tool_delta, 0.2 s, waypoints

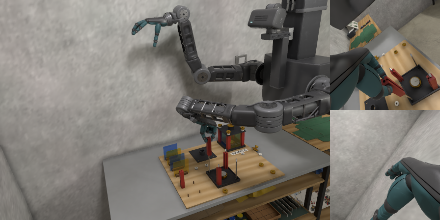R -113 121 1190, -58 80 -13, -78 -59 -19, 96, tips 15 -12 123, 21 106 124, 4 106 125, -13 107 122. L 156 606 1000, 0 100 1, -96 0 -28, 6, tips 15 -31 124, 16 -58 125, 7 -45 62, -10 -43 55. Base. Camera 830, -4 39 92, 99 10 0

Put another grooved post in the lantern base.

L500500508500500500494t502482494i503517493m500500500r500501500
